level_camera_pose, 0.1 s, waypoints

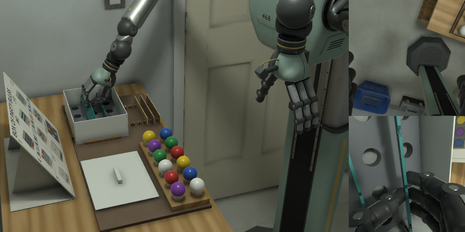R -312 914 1648, -53 83 -17, -79 -56 -26, 0, tips 0 -8 144, 23 6 146, 0 7 146, -23 7 146. L 247 567 990, 1 100 0, -55 0 84, 126, tips 0 76 145, 23 -74 147, 0 -74 147, -23 -74 147. Base. Camera 1014, 0 51 86, 100 0 0
R422728662447583483421444474000t500500500i500500500m500500500r500500500 L562642498501600500445500584126t500500500i500500500m500500500r500500500 B500500500

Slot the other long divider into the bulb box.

R423729662448583482421445474000t500521487i500489495m500490495r500490496 L562642498500600500445500584126
